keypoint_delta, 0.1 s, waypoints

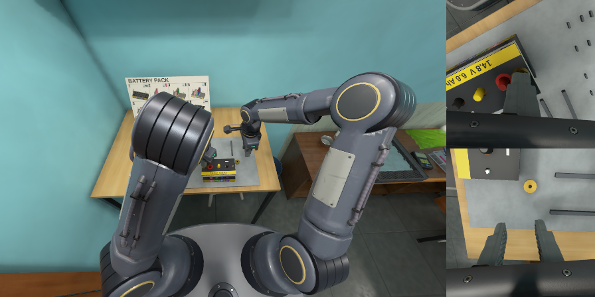R 101 604 425, 0 100 0, -17 0 99, 34. L -84 629 372, 0 100 0, -87 0 50, 0. Base. Camera 742, 0 81 59, 100 0 0

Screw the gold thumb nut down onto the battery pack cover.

R500500500 L500506500495499501504499499 B500500500
